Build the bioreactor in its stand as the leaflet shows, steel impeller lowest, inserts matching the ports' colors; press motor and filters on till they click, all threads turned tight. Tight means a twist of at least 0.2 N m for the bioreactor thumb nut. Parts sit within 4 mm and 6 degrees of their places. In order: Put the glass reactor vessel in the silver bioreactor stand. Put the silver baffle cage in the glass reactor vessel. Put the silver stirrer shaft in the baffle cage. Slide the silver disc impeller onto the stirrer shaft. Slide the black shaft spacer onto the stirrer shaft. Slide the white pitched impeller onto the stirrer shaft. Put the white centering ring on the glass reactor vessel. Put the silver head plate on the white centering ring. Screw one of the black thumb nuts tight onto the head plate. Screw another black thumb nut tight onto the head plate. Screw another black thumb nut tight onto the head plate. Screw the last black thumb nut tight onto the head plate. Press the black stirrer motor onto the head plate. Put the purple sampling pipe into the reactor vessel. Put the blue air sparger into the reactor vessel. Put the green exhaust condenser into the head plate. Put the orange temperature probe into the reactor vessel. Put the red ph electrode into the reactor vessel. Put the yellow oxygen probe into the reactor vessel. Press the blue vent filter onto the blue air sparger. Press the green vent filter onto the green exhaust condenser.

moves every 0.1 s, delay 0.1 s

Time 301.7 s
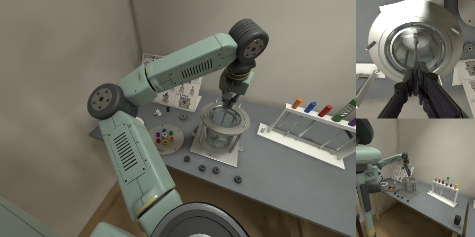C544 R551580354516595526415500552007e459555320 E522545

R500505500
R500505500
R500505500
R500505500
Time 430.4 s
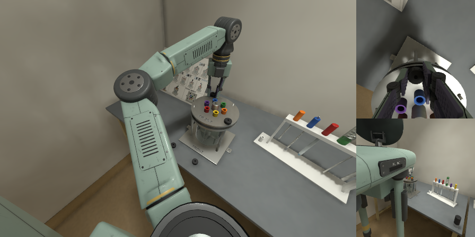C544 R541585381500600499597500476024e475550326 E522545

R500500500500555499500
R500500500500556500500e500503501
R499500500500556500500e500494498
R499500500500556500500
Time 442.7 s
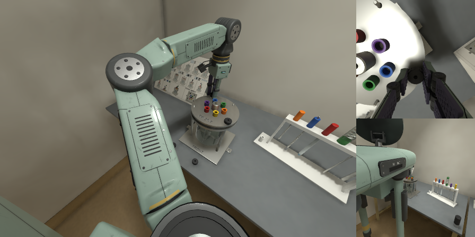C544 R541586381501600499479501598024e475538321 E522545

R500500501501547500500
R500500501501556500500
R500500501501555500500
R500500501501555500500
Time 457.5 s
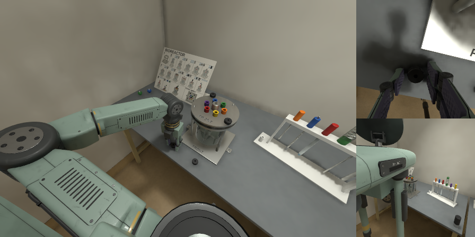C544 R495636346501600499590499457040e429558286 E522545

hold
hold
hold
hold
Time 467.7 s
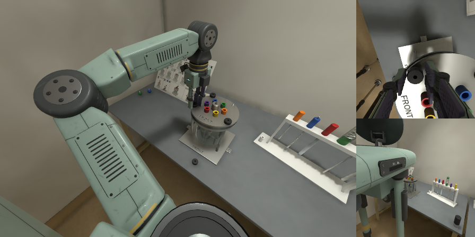C544 R519585363500600500570500571033e450540305 E522545

R500500500499444500500e500501501
R500500500499448500482e500499500
R500500500500467500500
R500500500500486500500
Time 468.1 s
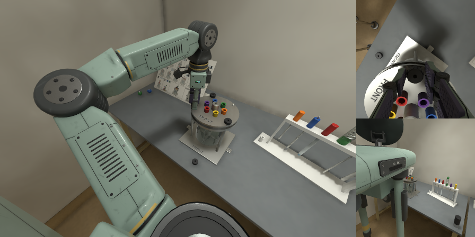C544 R519585363500600500496500600033e451540305 E522545

R500500500500496500500
hold
hold
hold
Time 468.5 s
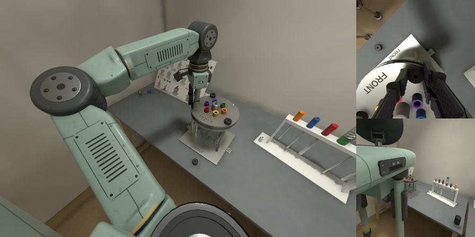C544 R519586362500600499483501599025e451539304 E522545

hold
R500499501501524500500
R500499501501547500500
R500499501500555500500
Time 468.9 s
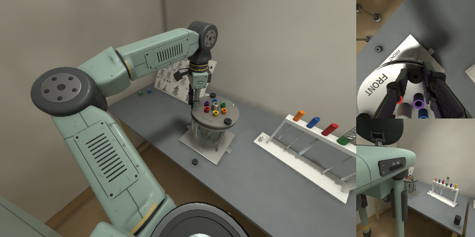C544 R519586362500600500497500600024e450540305 E522545

R500499501501556500500e498522510
R500499501501556499500
R500499501500557499500e500510505
R500499501500557500500e500502501
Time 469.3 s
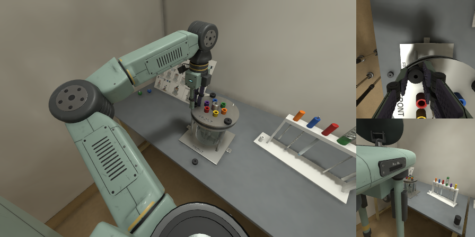C544 R518585362500600500571500570024e450548309 E522545

R500499501501557500500e500498499
R500499501501556499500e500498499
R501499501500556499500e500502501
R501499501500557500500e500500500
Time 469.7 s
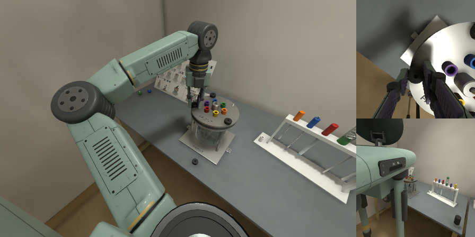C544 R518585362500600500600500505024e450548309 E522545

R501499501501556499500
R501499501500556499500e500499499
R501499501500556499500e500498499
R501499501500557499500e500496498
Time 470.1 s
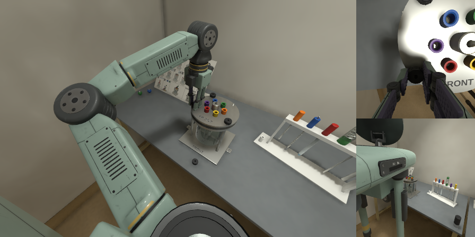C544 R518585362500600500570500429024e450549309 E522545

R501499501500557499500e500500500
R501499500500556499500e500500500
R501499500500556499500e500501501
R501499500500556499500e500503502
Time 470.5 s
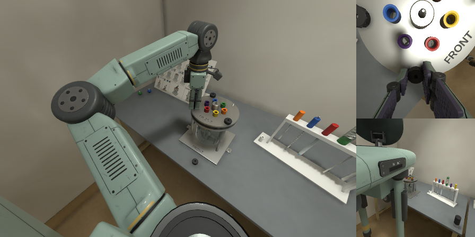C544 R518585362500600500483500401024e450548309 E522545

R501499500500556500500e500500500
R501499500500556500500e501499500
R501499500500556499500e500497498
R500499500500556500500
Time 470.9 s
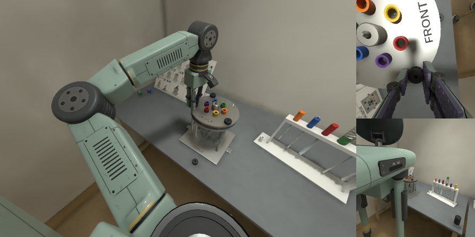C544 R518586362500600500416500447024e450549309 E522545

R500499500500556500500e500499500
R500499500500555500500e500499500
R500499500500552500510
R500499500500534500509
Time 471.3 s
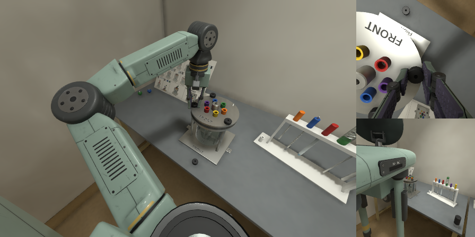C544 R518586362500600500401500517024e450549309 E522545

R500499501500514500500
R500500500
hold
hold
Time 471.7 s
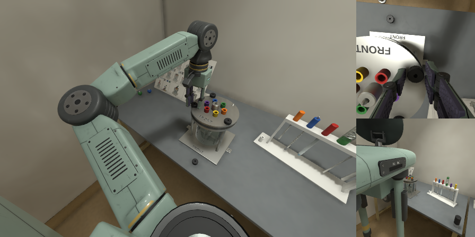C544 R519585363500600500417500556033e450552311 E522545

hold
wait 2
R500500500500477500500
R500500500500454500500e499484492
R500500500500445500500
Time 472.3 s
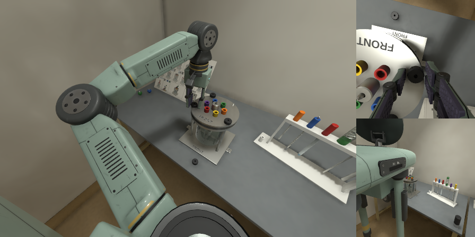C544 R519585362500600500406500535033e450551310 E522545

R500500500500444500500
R500500500500445500500
R500499500500444500500
R500500500500444500500e501491495
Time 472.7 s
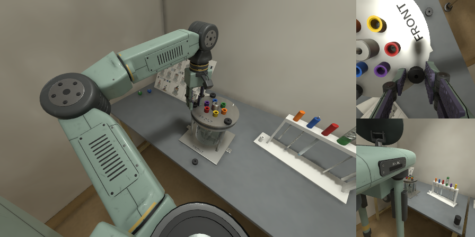C544 R519586362500600500411500454033e450543307 E522545

R499500500500445500500e500498498
R500500500500445500500e498503500
R500500500500445500500e499500499
R500500500500444500500e499501500
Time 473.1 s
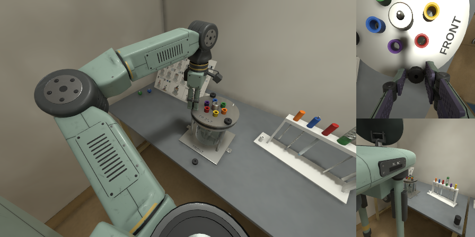C544 R519585362500600500474500403033e451540305 E522545

R500500500500444500500e500499499
R501500500500445500500e500500500
R500500500500444500500e500498499
R500500500500445500500e499500500
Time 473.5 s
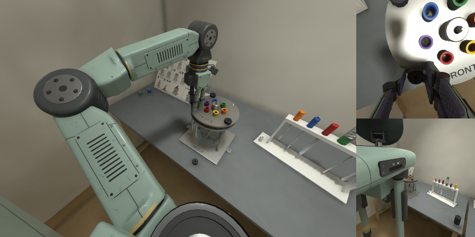C544 R519585362500600500546500411033e451540305 E522545

R500500500500444500500e500499499
R500500500500444500500e500501500
R500500500500445501500e500503502
R500500500500445500500e500501501
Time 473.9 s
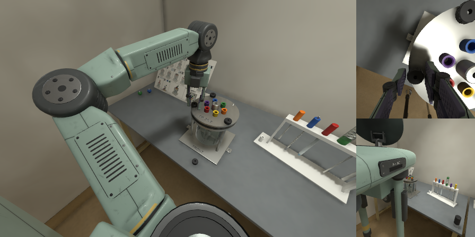C544 R518585363500600500599500485033e450540305 E522545

R500500500500444500500e500500500
R500500500500444500500e500499499
R500500500500444500500e500500500
R500500500500444500500e500499500
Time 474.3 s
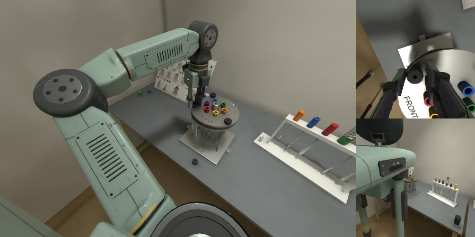C544 R519585363500600500584500555033e450540305 E522545

R500500500500445500500e500500500
R500500500500445500500e501499500
R500500500500448500482
R500500500500466500500
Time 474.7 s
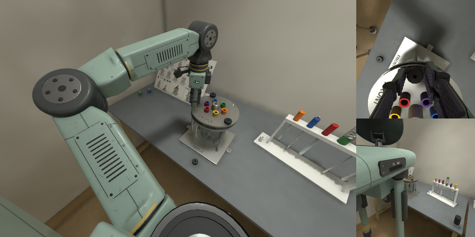C544 R519585363500600500515500599033e450540305 E522545

R500500500500485500500
R500500500
hold
hold
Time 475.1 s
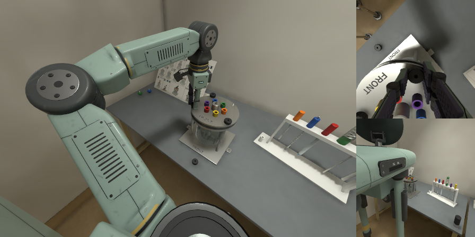C544 R519585362500600500483500599025e451537304 E522545

hold
hold
R500500501500524500500
R500500501500547500500
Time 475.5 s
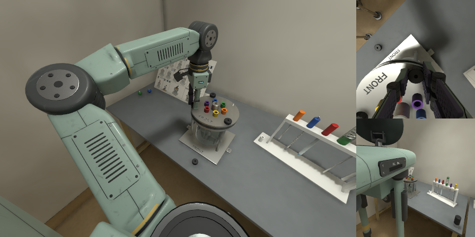C544 R519585362500600500487500599024e451537304 E522545

R500500501500556500500
R500500501500555500500e498522511
R500500501500556500500
R500500502500558500500
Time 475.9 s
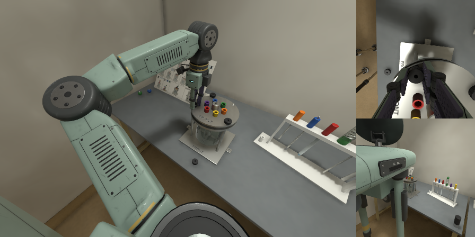C544 R518585362500600500563500578024e450544307 E522545

R500500502500557500500e500506503
R501500502500558500500
R501500501500557500500e500497499
R501500501500557499500
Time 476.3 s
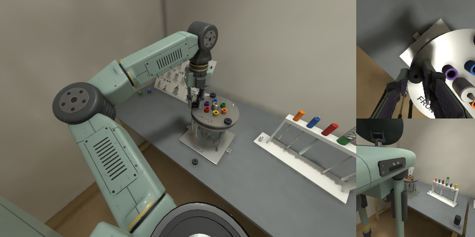C544 R518586362500600500600500505024e450549310 E522545

R501500501500557499500e501499500
R501500501500557500500e501497499
R501500501500556500500e500502501
R501500501500557500500e501500501
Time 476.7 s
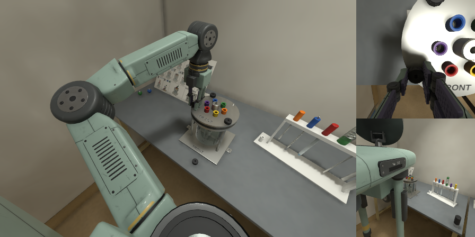C544 R518586362500600500571500429024e450548309 E522545

R501500501500557499500e500500500
R501500500500557499500e500497499
R501500500500557500500
R501500500500557500500e501499500
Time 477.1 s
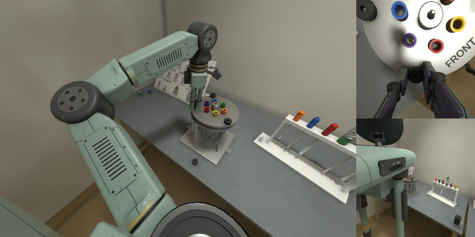C544 R518586362500600500506500400024e450548309 E522545

R501500500500556499500e500501500
R501500500500555499500e500500500
R501500500500556500500e500500500
R501500500500556500500e500503501
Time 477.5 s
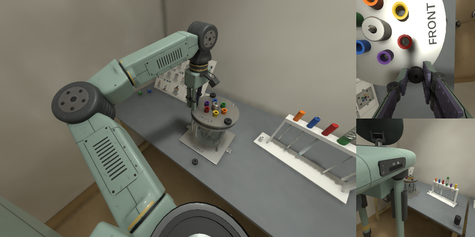C544 R518586362500600500422500437024e450549309 E522545

R500500500500557500500e500500500
R500500500500555500500
R500500500500554500500e500498499
R500500500500552500510e500497499
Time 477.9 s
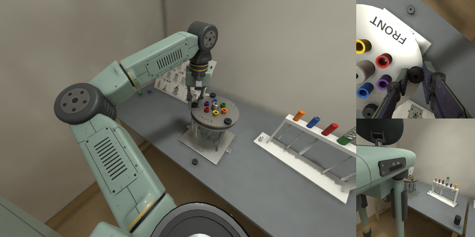C544 R519586362500600500401500517024e450550310 E522545

R500500500500533500509
R500499500500514500500
R499500500500504500500
hold
